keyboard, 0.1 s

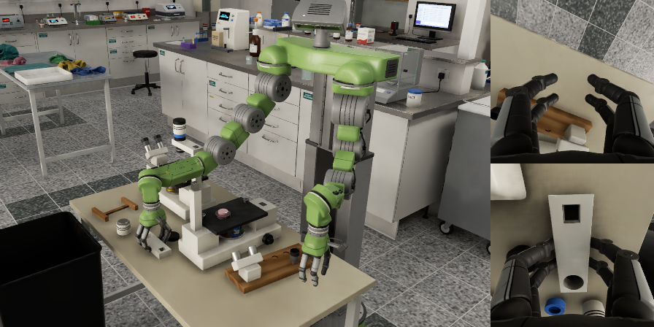R -319 958 1487, 0 100 0, -78 0 -63, 43, tips 19 -29 146, 18 30 146, -18 30 146, -18 -29 146. L 223 869 1190, 0 100 0, -52 0 -86, 45, tips 18 31 147, 18 -30 147, -18 -31 147, -18 31 147. Base. Camera 976, 1 39 92, 100 -2 0

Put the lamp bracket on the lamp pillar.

R> r7 q1 x15
